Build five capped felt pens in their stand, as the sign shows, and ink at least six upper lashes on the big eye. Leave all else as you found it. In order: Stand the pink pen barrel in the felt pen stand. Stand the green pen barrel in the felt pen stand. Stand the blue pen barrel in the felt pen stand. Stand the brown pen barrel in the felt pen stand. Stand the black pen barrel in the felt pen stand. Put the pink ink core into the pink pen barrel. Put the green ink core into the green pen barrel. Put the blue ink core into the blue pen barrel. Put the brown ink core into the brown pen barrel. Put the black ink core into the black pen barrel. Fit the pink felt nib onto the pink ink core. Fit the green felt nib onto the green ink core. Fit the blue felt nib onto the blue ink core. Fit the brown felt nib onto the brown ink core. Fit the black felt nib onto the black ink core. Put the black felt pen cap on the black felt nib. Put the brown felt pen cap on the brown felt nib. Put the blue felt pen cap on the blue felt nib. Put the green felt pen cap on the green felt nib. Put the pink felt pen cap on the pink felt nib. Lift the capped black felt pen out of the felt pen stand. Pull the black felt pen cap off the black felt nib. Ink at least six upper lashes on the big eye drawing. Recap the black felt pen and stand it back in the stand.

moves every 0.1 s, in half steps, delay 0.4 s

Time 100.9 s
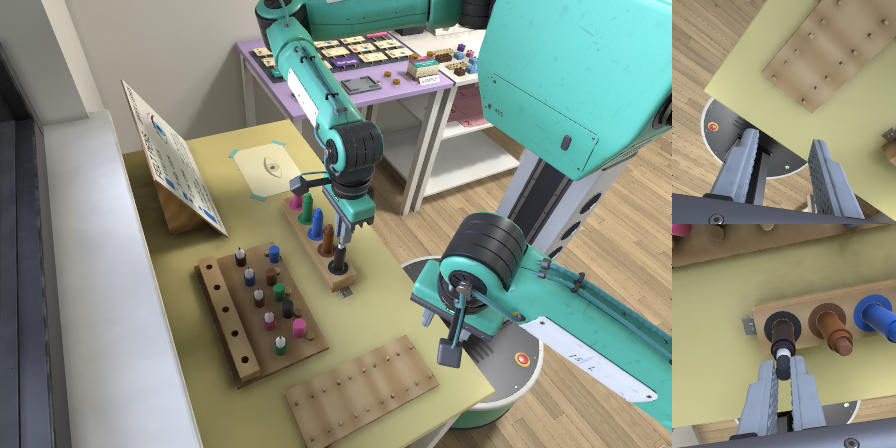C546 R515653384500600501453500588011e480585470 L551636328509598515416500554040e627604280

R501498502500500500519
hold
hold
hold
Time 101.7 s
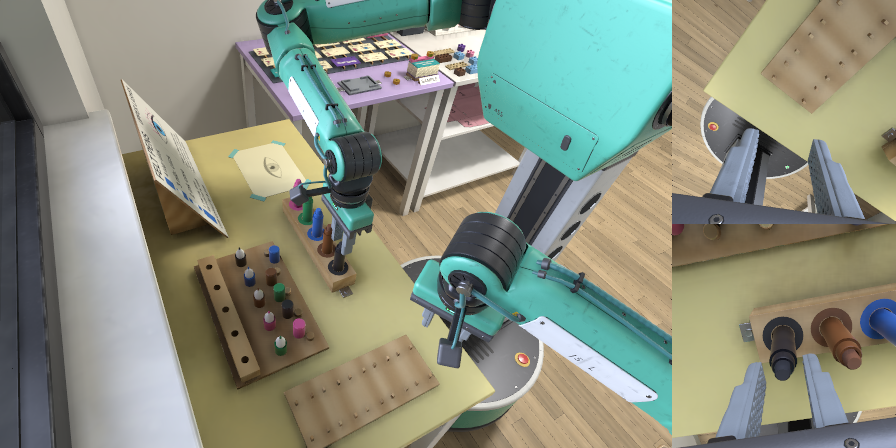C546 R515657384500600500453500588030e481586470 L551636328509598515416500554040e627604280

R452492452
R438514437
R434526434e508508450
R434532432e511510445
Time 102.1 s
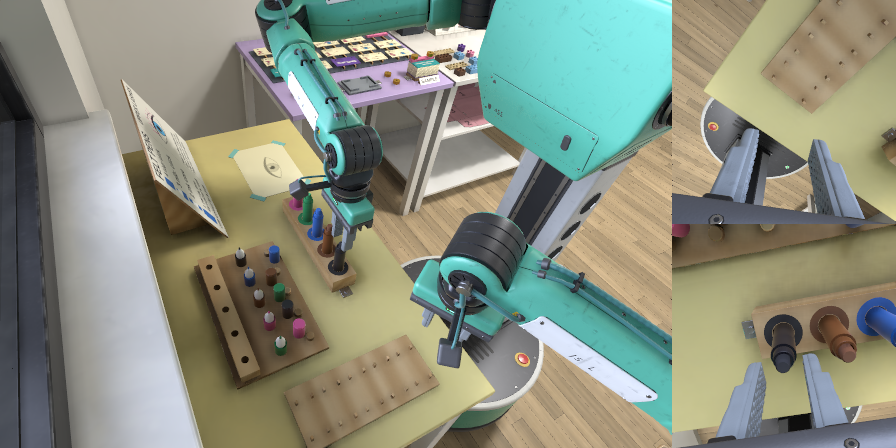C546 R514652384500600500453500588030e480584470 L551636328509598515416500554040e627604280

R434532434e514514442
R435532436e517516439
R438530439e520516440
R450524450e519514451
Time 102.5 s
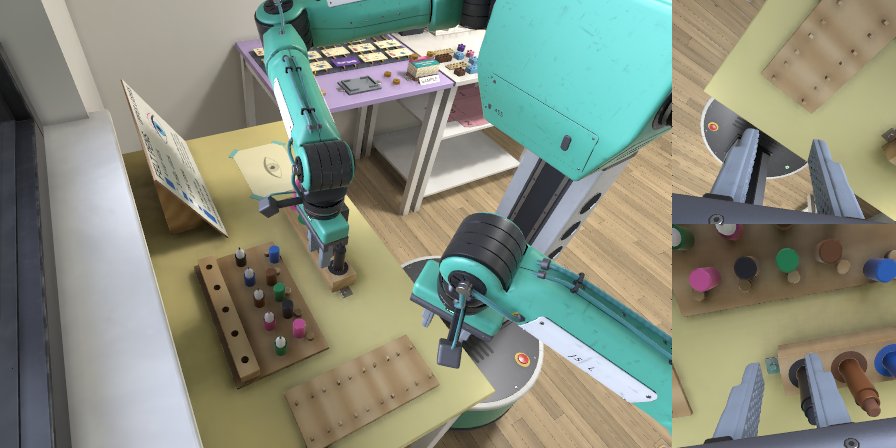C546 R502654371501600500453500588033e481584461 L551636328510598515416500554040e627604280

R467518466e515510460
R483508484
hold
R501498502
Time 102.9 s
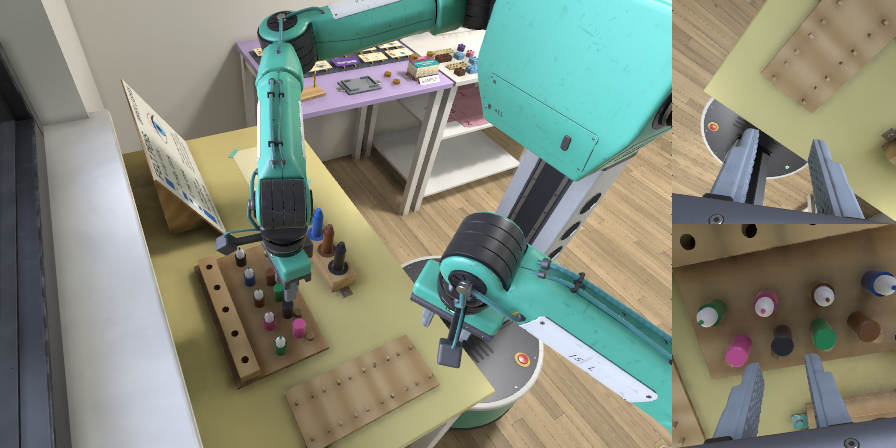C546 R488661357501600500453500588033e484587449 L551636328509598515416500554040e627604280

hold
R500502500
R498520499
R495538497
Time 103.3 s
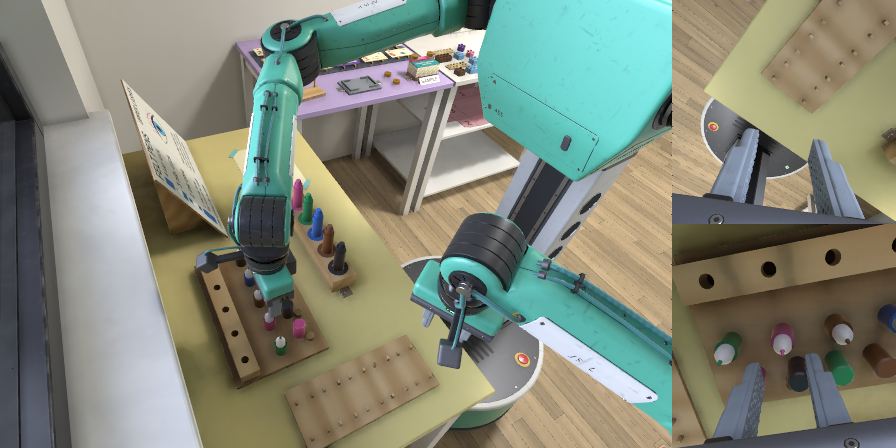C546 R483664352500600500453500588033e486588444 L551636328509598515416500554040e627604280

R496546499
R499540502
R501524502
R501508502
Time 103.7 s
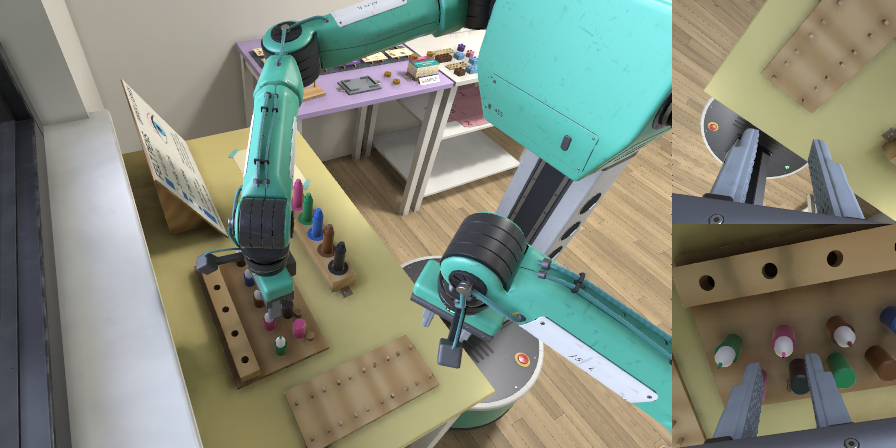C546 R483666352500600500453500588033e487589443 L551636328509598515416500554040e627604280

hold
hold
R501498502500500500467
hold
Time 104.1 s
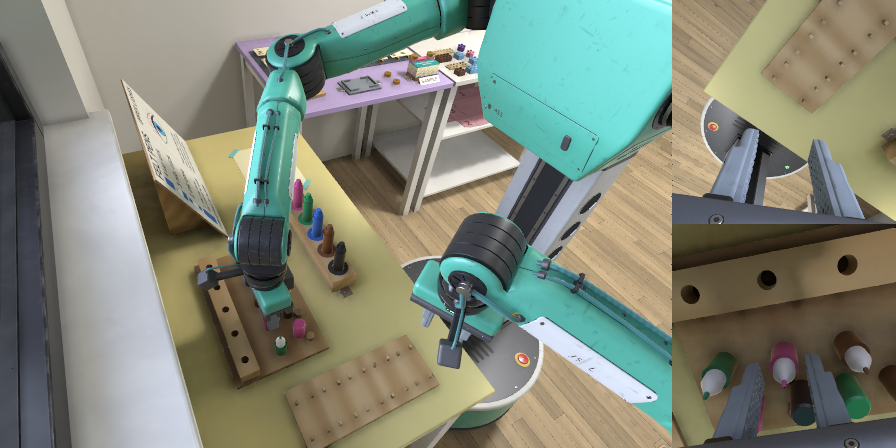C546 R482674352500600500453500588033e489594442 L551636328509598515416500554040e627604280

hold
hold
R503484503
R503458503
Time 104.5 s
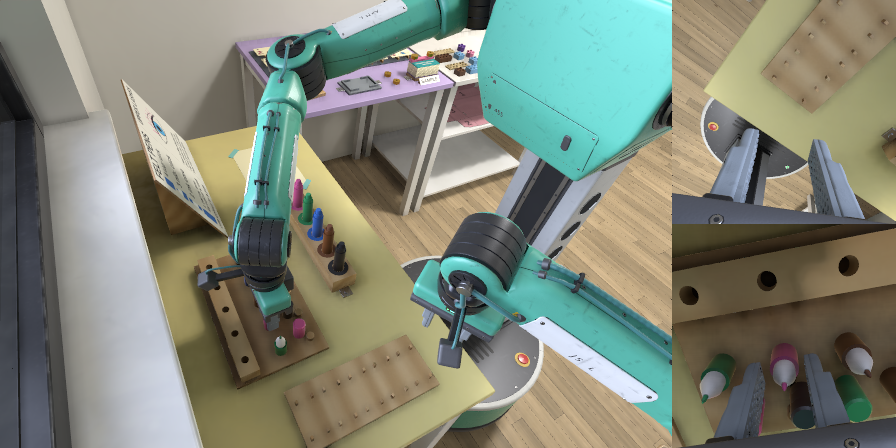C546 R482674352500600500453500588020e489594442 L551636328509598515416500554040e627604280

R500432508e485464513
R501410516e479452521
R504416543e476458545
R508442577500500500500e474472573
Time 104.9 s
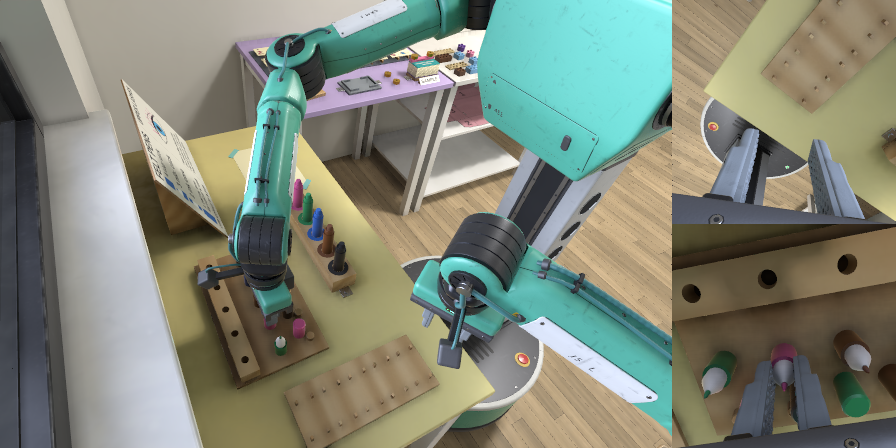C546 R482672352500600500453500588015e489594442 L551636328509598515416500554040e627604280

R510466603e475482597
R512480611e481488604
R512482611e487488604
R512482611e493486602
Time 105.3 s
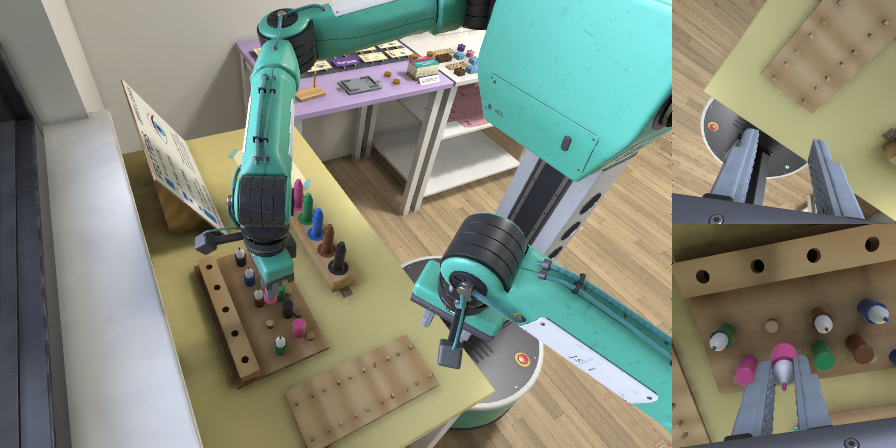C546 R483655358500600500453500588015e484585448 L551636328509598515416500554040e627604280

R512484611
R512484611
R512484611
R512482611
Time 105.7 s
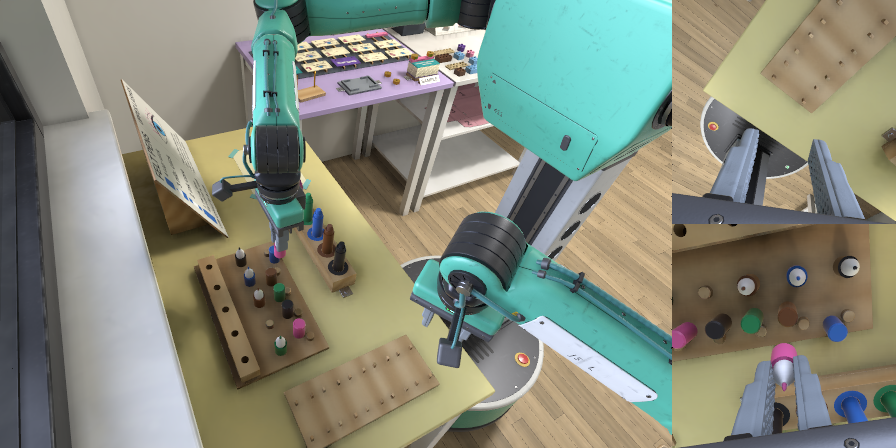C546 R485651381499600499453500588015e480581471 L551636328509598515416500554040e627604280

R512484609
R511484607e530478602
R511484593
R508486571
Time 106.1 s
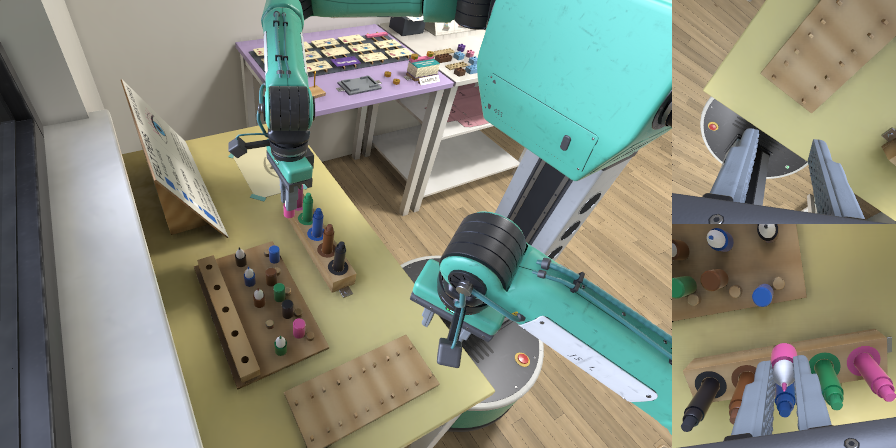C546 R487647404499600499453500588015e481578494 L551636329509598515416500554040e627604280

R507492544
R503498518
hold
hold
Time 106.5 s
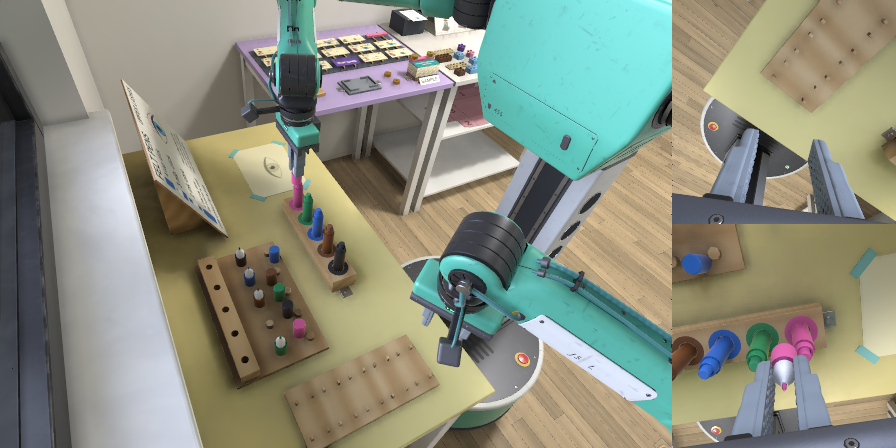C546 R489644426500600499453500588015e487574516 L551636329509598515416500554040e627604280

hold
R502512501
R502526501
R502530499
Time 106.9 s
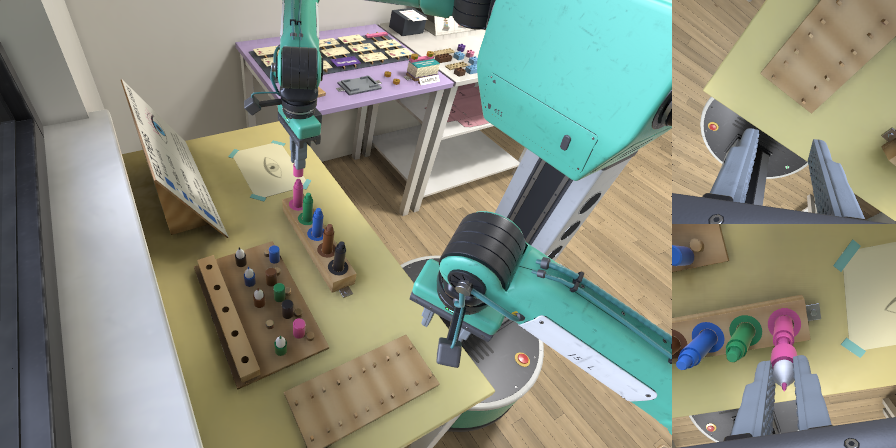C546 R490644430500600500453500588015e490573522 L551636329510598515416500554040e627604280

R502528499
R502528501
R502526501
R502526499
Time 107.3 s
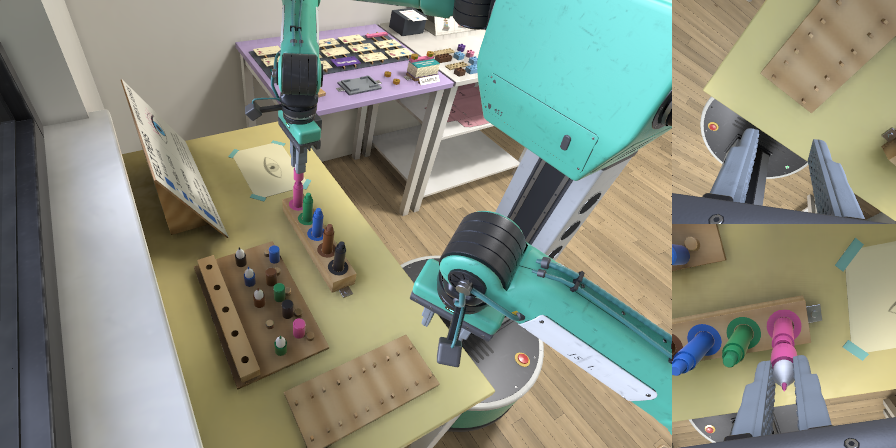C546 R490647430500600500453500588015e490574522 L551636329510598515416500554040e627604280

R502528501
R503528503
hold
hold
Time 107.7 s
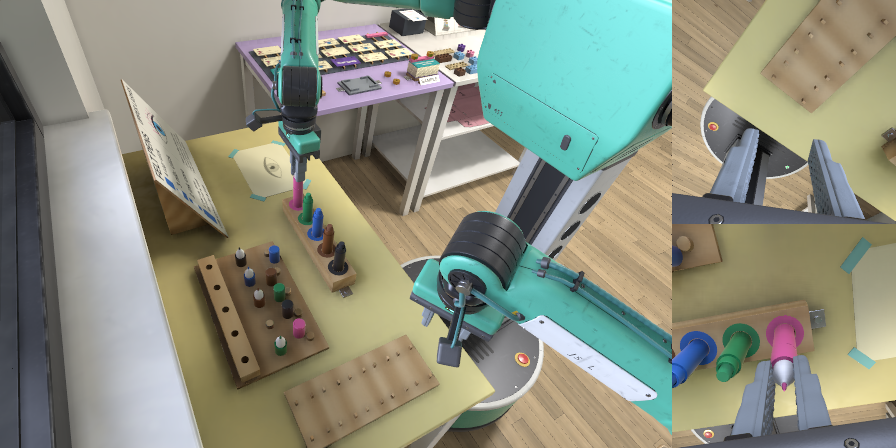C546 R490652429500600500453500588015e490577521 L551636329509598515416500554040e627604280

hold
R503510503
R503498503499500498518
R503494503
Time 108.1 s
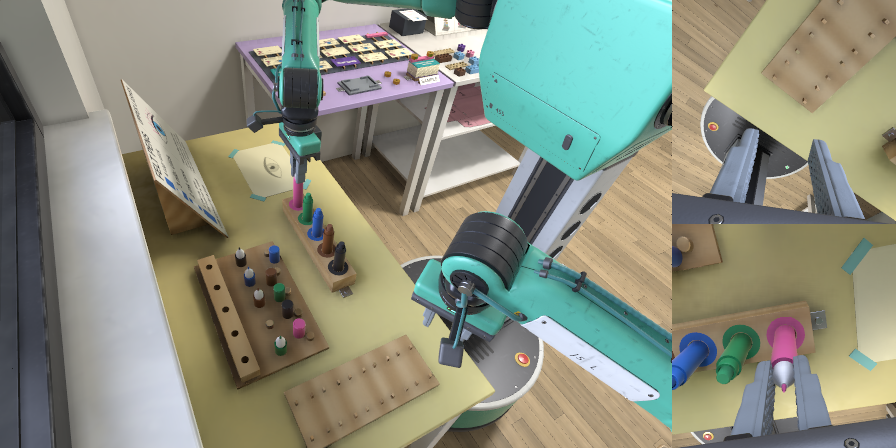C546 R490653429499600500453500588015e490577520 L551636329509598515416500554040e627604280

hold
hold
R502492499
R500472500e497484497
R501450496
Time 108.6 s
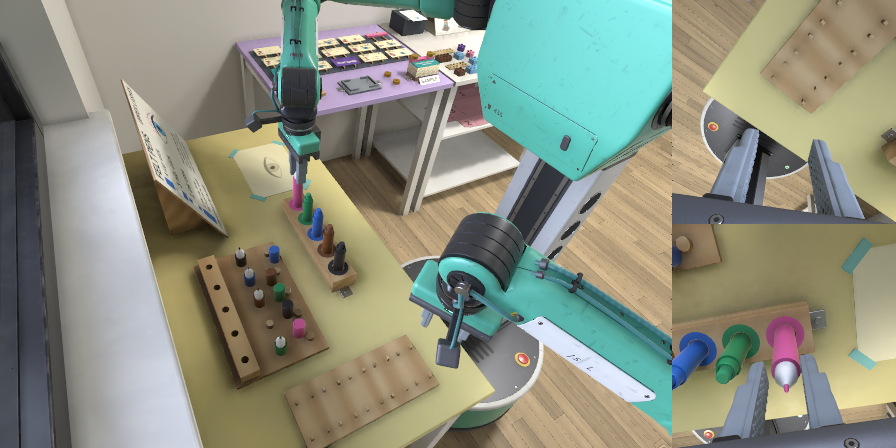C546 R489653429500600499453500588033e490577521 L550636328510598515416500554040e627604280

R502442479
R503446455
R501476427
R501512406
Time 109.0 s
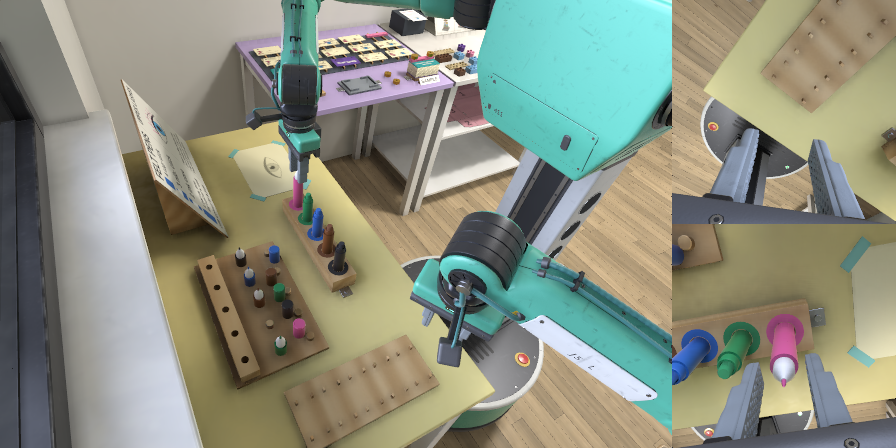C546 R490650429500600499453501588033e490576521 L551636329510598515416500554040e627604280

R501528398e467518389
R502528395
R503526399
R503528399
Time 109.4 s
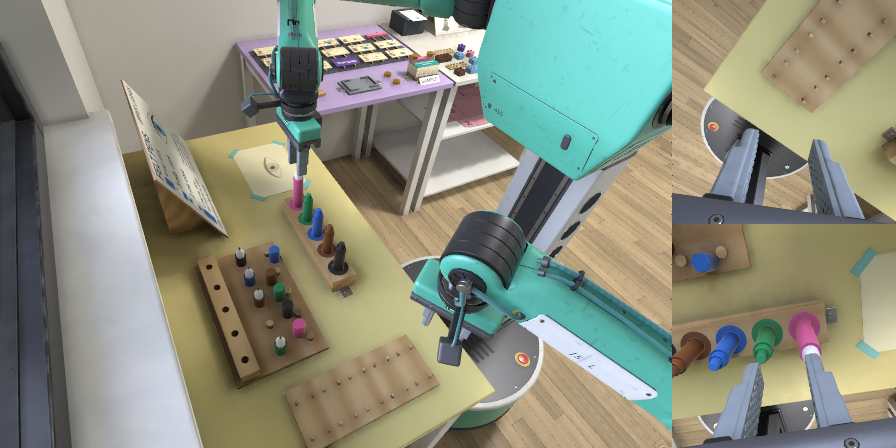C546 R490641420500600499453501588033e486573513 L551636329509598515416500554040e627604280

R501530398
R501530398
R501528399e508518393
R501528398
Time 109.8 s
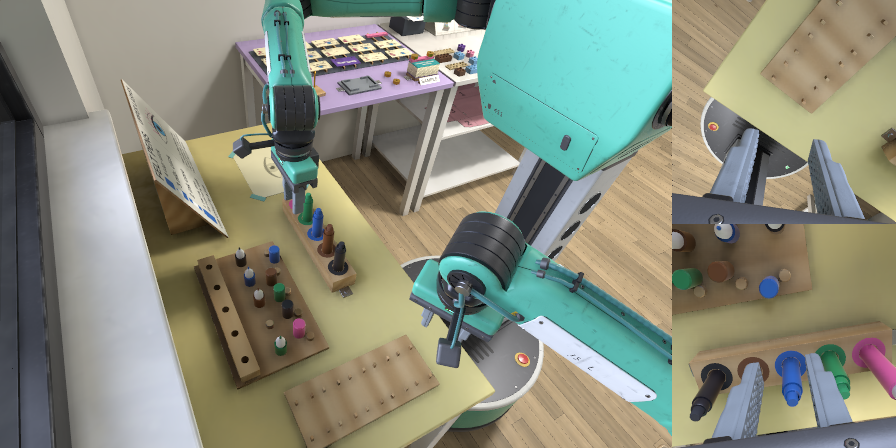C546 R490647398500600500453500588033e480578490 L551636328510598515416500554040e627604280

R501526398
R499528400
R499526400
R499526406e537514401
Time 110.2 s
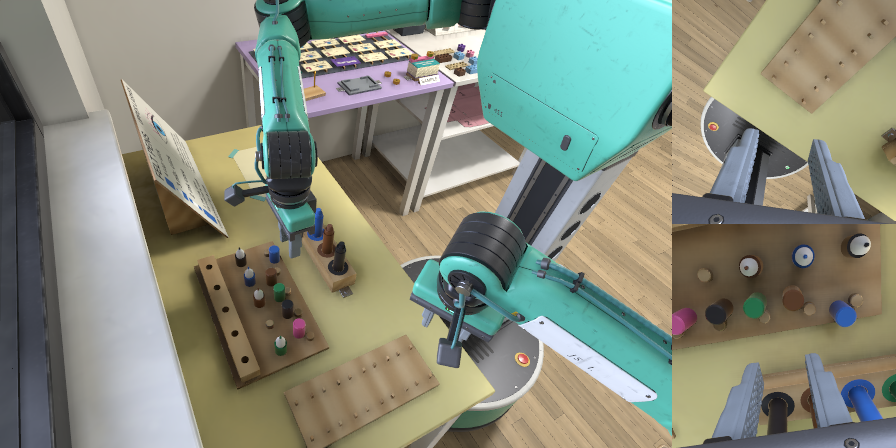C546 R490654375501600500453500588033e480583467 L551636328510598515416500554040e627604280

R501520425
R499514446499500502500
R499508475
hold
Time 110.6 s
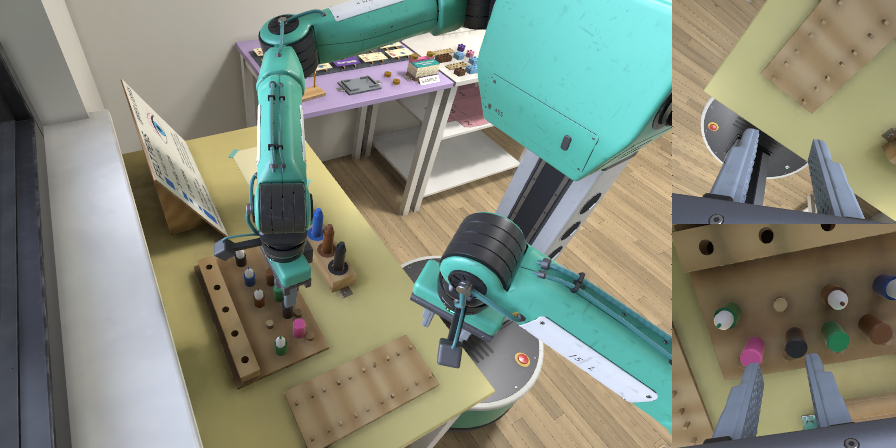C546 R489660352501600500453500588033e486588444 L551636328510598515416500554040e627604280

hold
hold
R501498502
hold
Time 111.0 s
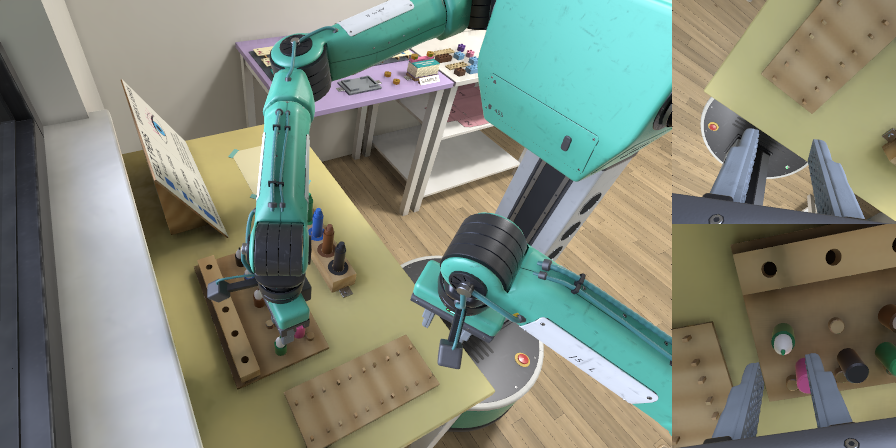C546 R490664340500600500453500588033e492589432 L551636328509598515416500554040e627604280

R500508500
R496530499
R496544499
R498544501
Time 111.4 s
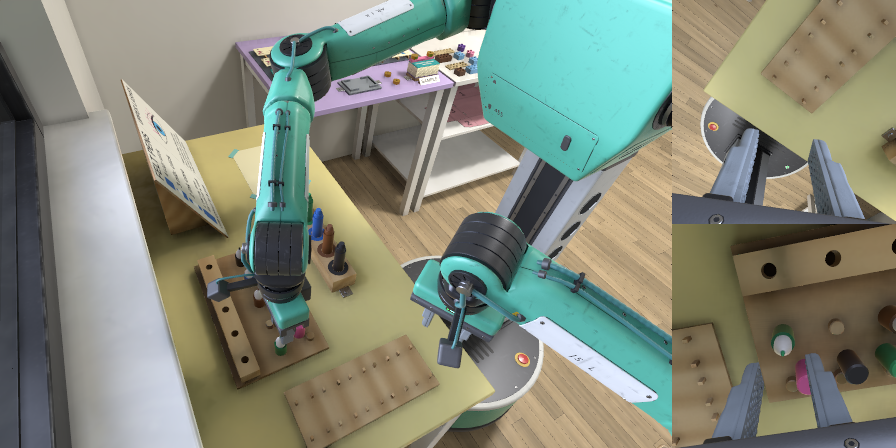C546 R489664340500600500453500588033e492589432 L551636328509598515416500554040e627604280

R501534502
R501516502
hold
hold
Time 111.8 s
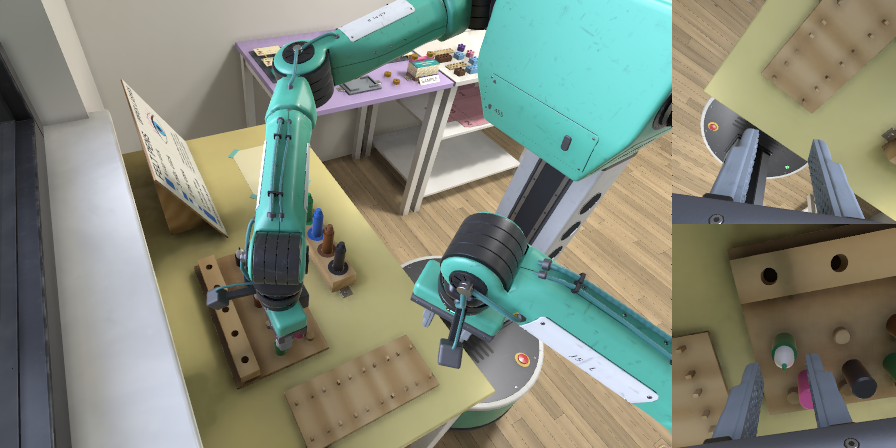C546 R489669339500600500453500589033e493592430 L551636328509598515416500554040e627604280

R501498504500500500466
hold
hold
hold
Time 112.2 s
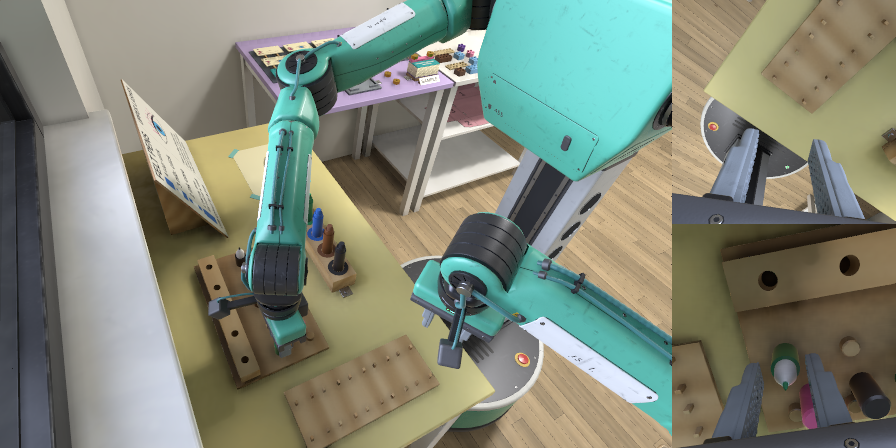C546 R489674339500600500453500588033e495595430 L551636328509598515416500554040e627604280

R501494502
R501472502
R501444504e487470506
R502420514e477456515
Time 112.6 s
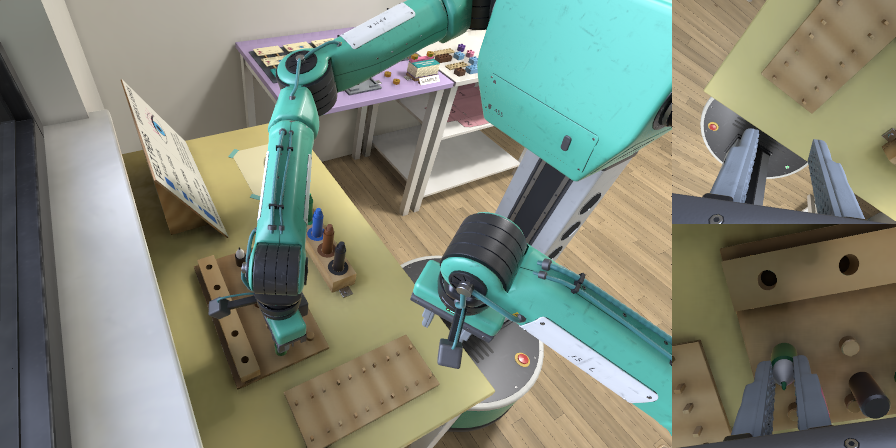C546 R489674339500600500453500588015e495595430 L551636328509598515416500554040e627604280

R505408530e471454529
R506426563e464466561
R509454593e461480587
R510474610e465488598
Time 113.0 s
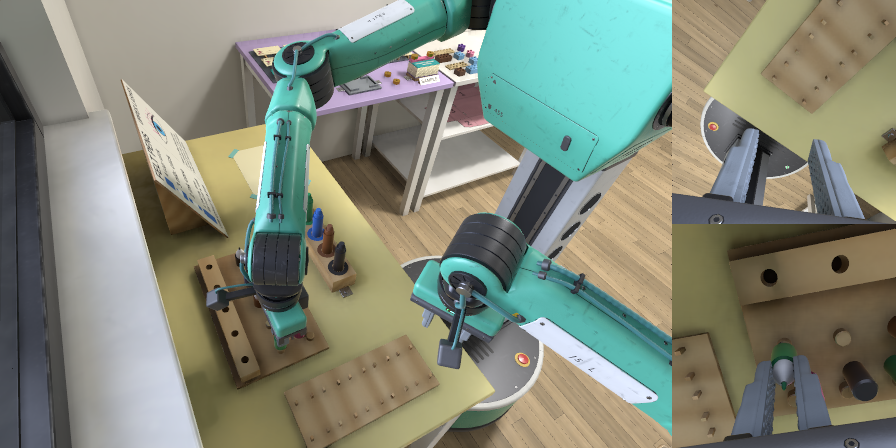C546 R489667340499600500453500588015e493592431 L551636328509598515416500554040e627604280

R509480614e470488603
R510482612
R510482612
R510484612
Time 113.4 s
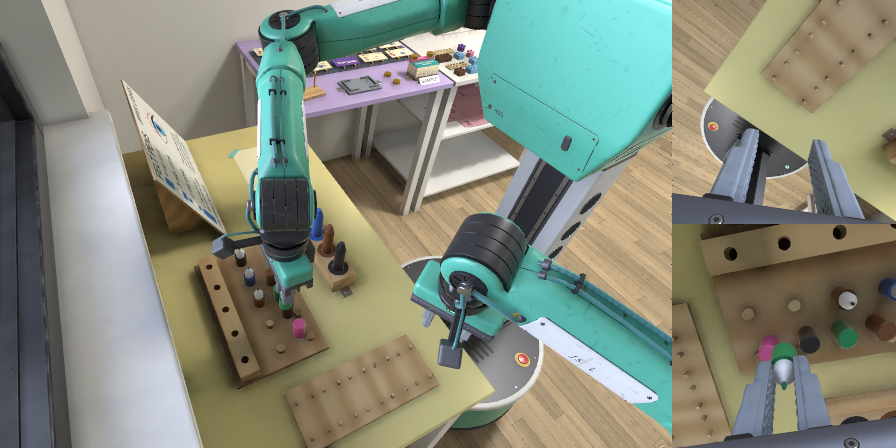C546 R490653354499600499453500588015e485584444 L551636328509598515416500554040e627604280

R510484612
R510484612e501482602
R511482614
R512482609
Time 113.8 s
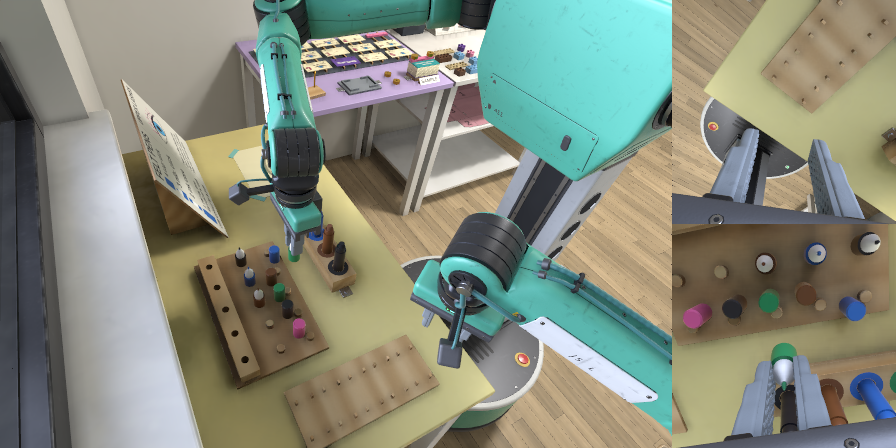C546 R492649378499600499453500588015e480581467 L551636328509598515416500554040e627604280

R510486605
R509488585
R508490562
R505494532
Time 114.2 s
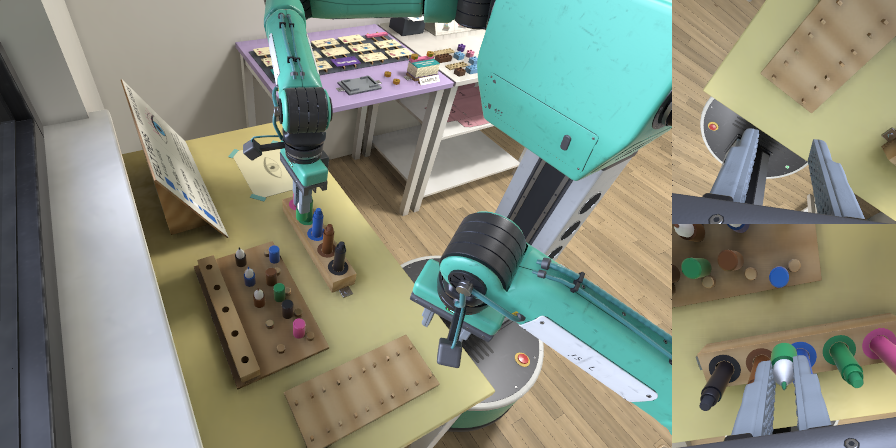C546 R494645402499600499453500588015e480578490 L551636329509598515416500554040e627604280

hold
hold
hold
R502514501
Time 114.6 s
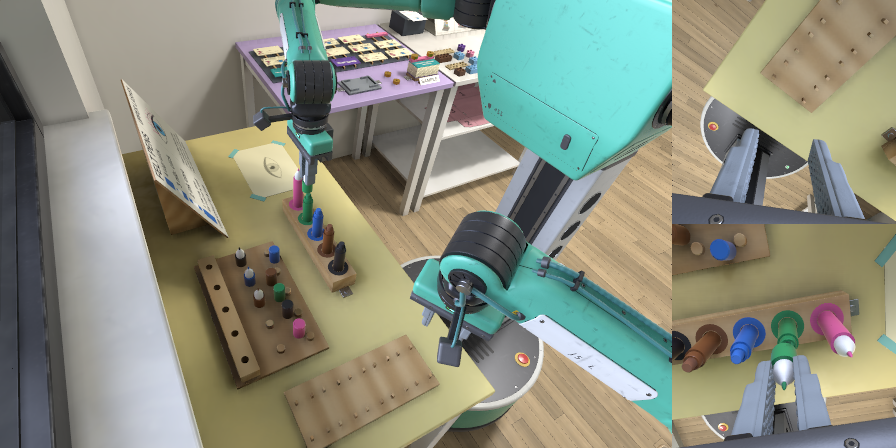C546 R496643418500600499453500588015e485575509 L551636329509598515416500554040e627604280

R505528503
R504532501
R502528499
R502528499e498506492
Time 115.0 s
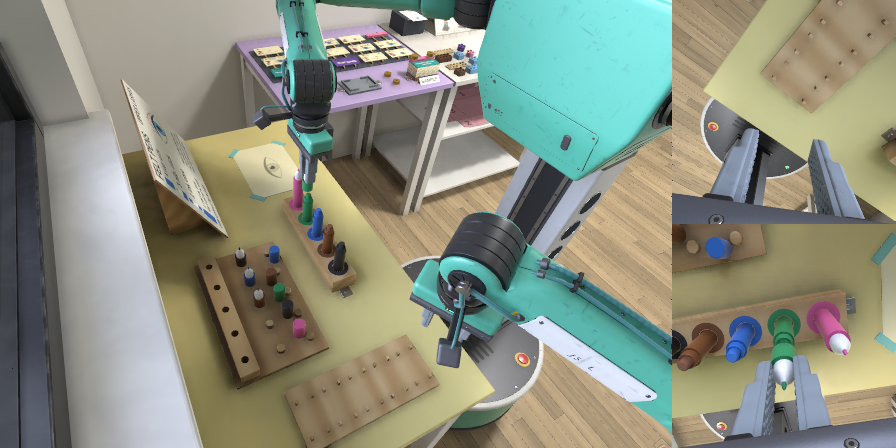C546 R495643418500600500453500588015e485575510 L551636329510598515416500554040e627604280

R502528501
R502526501
R503530503
R501530504
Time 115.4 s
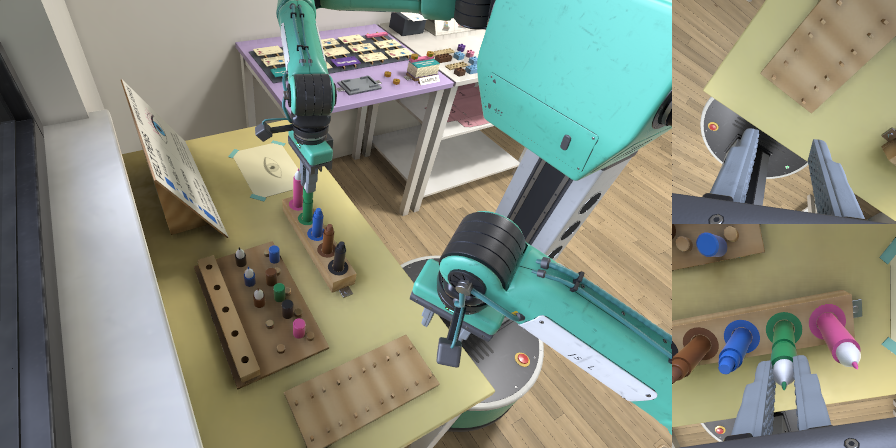C546 R496651418500600500453500588015e485578509 L551636329510598515416500554040e627604280

R501526504
hold
hold
hold
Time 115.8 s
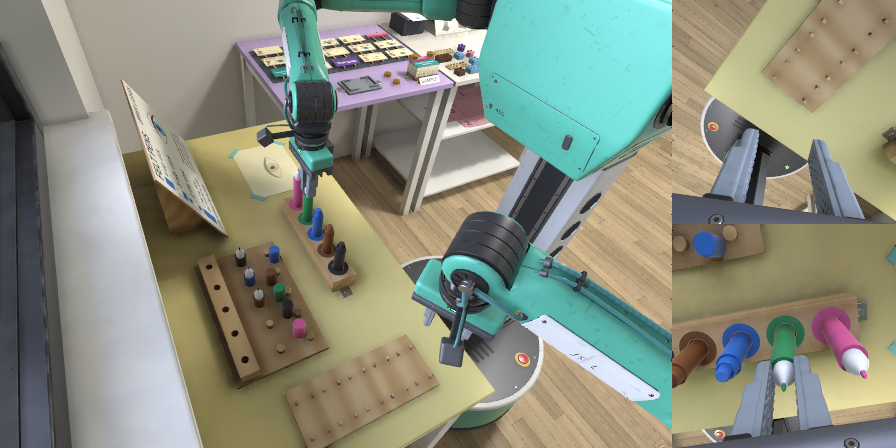C546 R496653418499600500453500588016e485579509 L551636329509598515416500554040e627604280

hold
R501510504
R501498504499500498519
R501494504
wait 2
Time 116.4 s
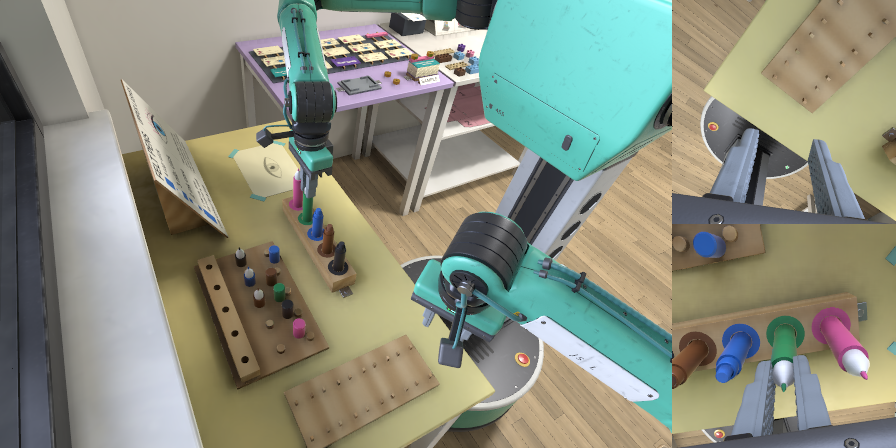C546 R496653418499600500453500588015e485579509 L551636329509598515416500554040e627604280

R504494501
R502476499
R499454498
R491444484500500500497
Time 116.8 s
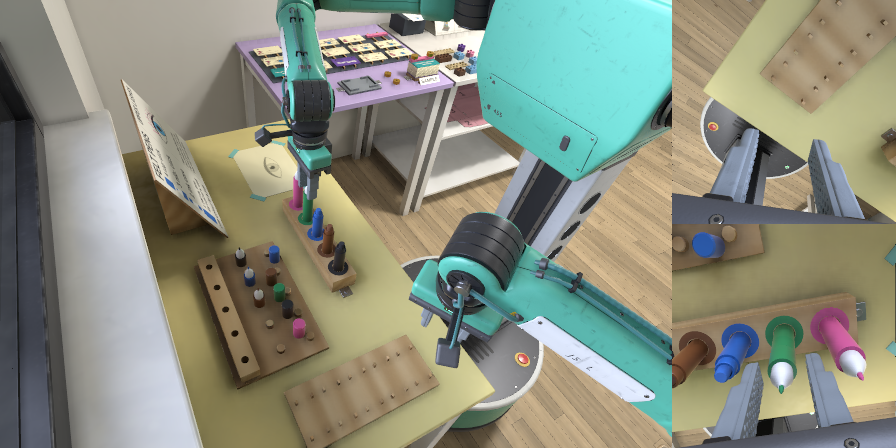C546 R496653418500600499453501588034e485579509 L551636329510598515416500554040e627604280

R480450466
R467488445
R459528431e482512424
R454546424e483518415
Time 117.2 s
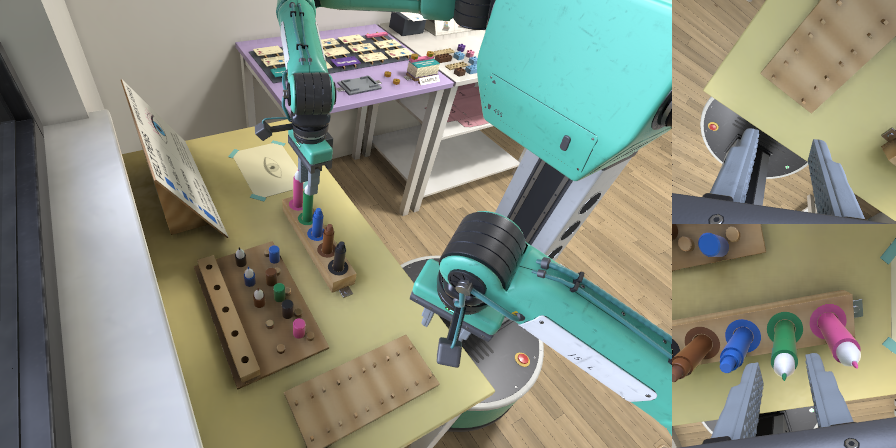C546 R496648418500600499453501588034e485577510 L551636329510598515416500554040e627604280

R452546424501500502500
R452548424
R452546424
R455546426
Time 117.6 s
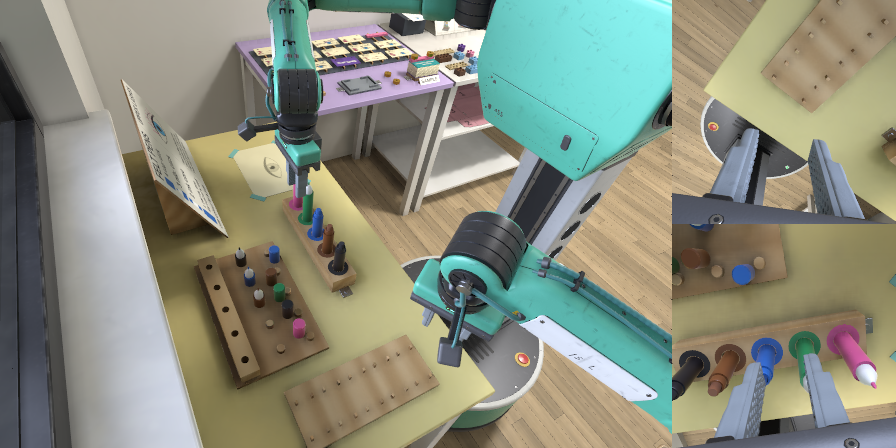C546 R489645407501600500453500588031e482576499 L551636329510598515416500554040e627604280

R456544430
R465536444e505518434
R476524461e505510453
R488510481
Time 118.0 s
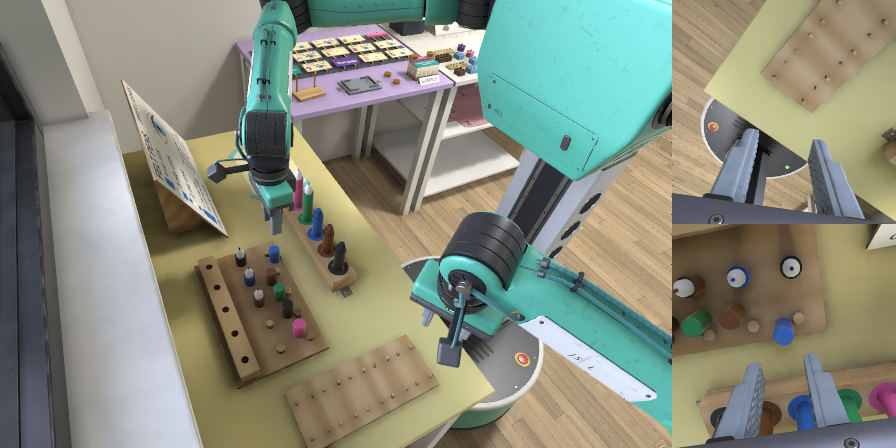C546 R478655390501600501453500588031e480582482 L551636329510598515416500554040e627604280

R497502497
hold
hold
R496520499
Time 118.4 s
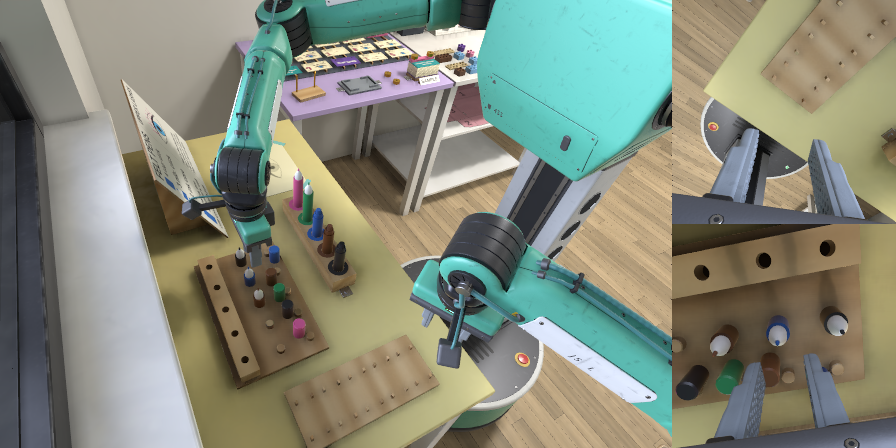C546 R470663378500600500453500588031e481586468 L551636328510598515416500554040e627604280

R493542496
R495548497
R498542501
R502526501
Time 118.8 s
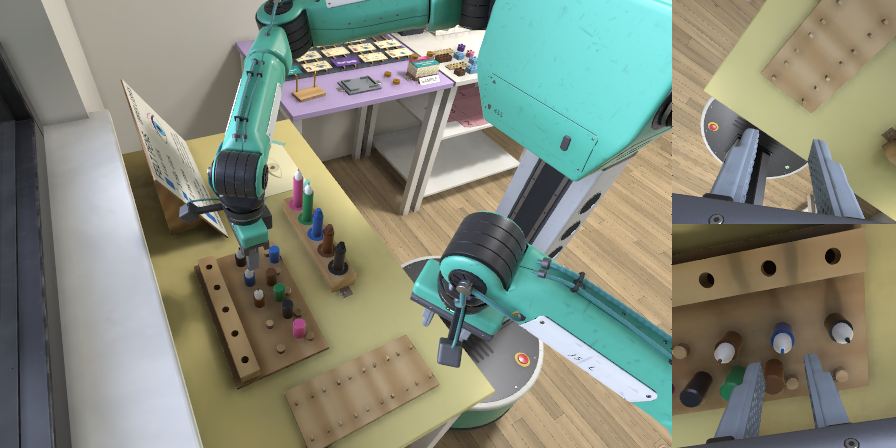C546 R470664377500600500453500588031e481586467 L551636329509598515416500554040e627604280

R502508501
hold
R501498502500500500469
hold
